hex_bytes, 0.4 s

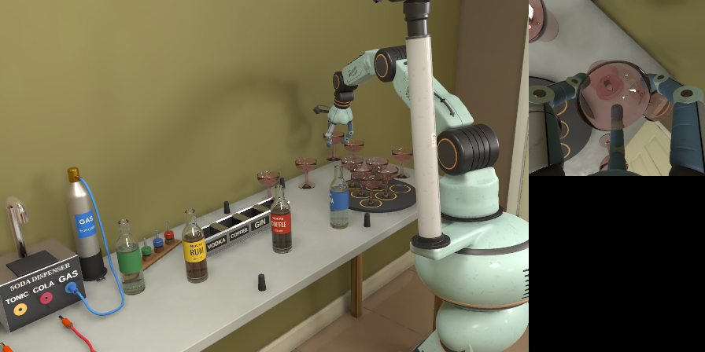R 245 624 2017, -11 95 28, 64 -15 75, 61, tips 0 -47 147, 38 21 147, -22 13 148. Base. Camera 776, -2 35 94, 100 6 0

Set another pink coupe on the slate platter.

7B58426FD8318077B3ABE800800800800800800800800800800800800
